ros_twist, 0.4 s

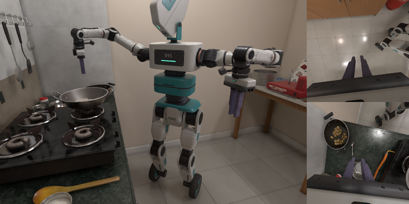R 335 -582 294, -16 -20 -97, 59 76 -26, 24. L 370 438 199, 0 0 -100, -64 -76 0, 20. Base. Camera 1189 500 545, -80 -47 -36, -50 86 -2

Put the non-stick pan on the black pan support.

right_twist: {linear: {x: -0.051, y: -0.014, z: -0.013}, angular: {x: -0.10, y: 0.07, z: -0.01}}
right_gripper: {position: 0.032}
left_twist: {linear: {x: 0.000, y: 0.000, z: 0.000}, angular: {x: 0.00, y: 0.00, z: 0.00}}
left_gripper: {position: 0.020}
cmd_vel: {linear: {x: 0.000, y: 0.000}, angular: {z: 0.000}}
